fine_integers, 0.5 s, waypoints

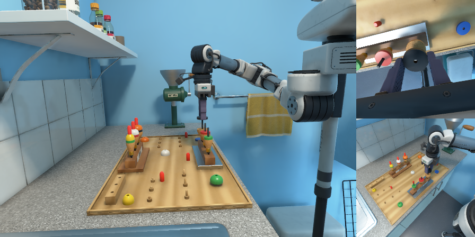R 583 -63 148, 1 0 -100, 23 -97 0, 40. Base. Camera 494 776 299, 21 -96 -19, -98 -21 -3
58316,-6254,14845,-31200,-3624,-118,4009,0,0,0

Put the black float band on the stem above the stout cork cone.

58247,-6327,11109,-31201,-3630,-90,5409,-2,7,0
